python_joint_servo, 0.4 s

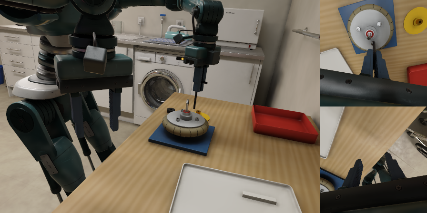R joints 72 96 -77 125 -92 85 -100, 307 -410 182, 0 0 -100, -77 -64 1, 49. L joints 94 -2 -102 69 -81 80 33, 477 -76 172, -1 -1 -100, 60 80 -1, 5. Torso joints 437. Base. Camera 463 -737 371, -14 91 -38, 98 17 6
right.servo_j([1.251, 1.678, -1.351, 2.188, -1.601, 1.477, -1.744])
right.gripper.move(0.049)
left.servo_j([1.638, -0.040, -1.782, 1.203, -1.421, 1.392, 0.584])
left.gripper.move(0.005)
torso.move(0.437)
base.move(0.000, 0.000, 0.000)

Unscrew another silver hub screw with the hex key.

left.servo_j([1.605, -0.092, -1.743, 1.100, -1.451, 1.423, -0.377])
left.gripper.move(0.000)
